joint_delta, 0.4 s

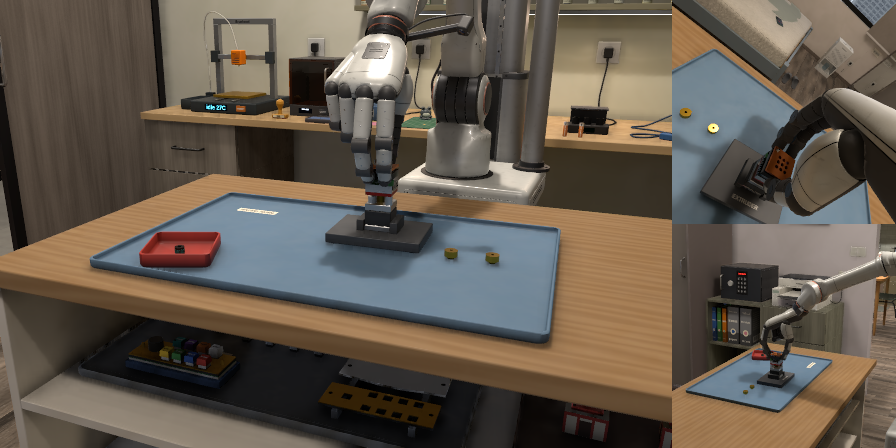R joints 0 6 108 -1 31 -18, 665 32 115, 2 0 -100, 100 9 2, 37, tips 22 36 177, 34 94 178, 9 94 178, -15 61 80, -31 60 72. Torso joints 372. Base. Camera 1500 342 312, -87 -40 -30, -42 91 1

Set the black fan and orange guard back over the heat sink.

R500501501501499500513t500492500i500509500m500509500r501498503l500498503 B500500500
